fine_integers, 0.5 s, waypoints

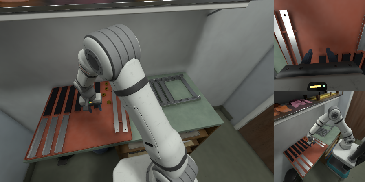R 466 302 902, 3 0 -100, -1 100 0, 48. Base. Camera 2 135 1519, 67 -13 -73, -19 -98 0
46617,30240,90220,-215,31163,9,4815,0,0,0

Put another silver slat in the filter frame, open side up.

41064,49806,88196,-66,31332,100,4815,14,0,0
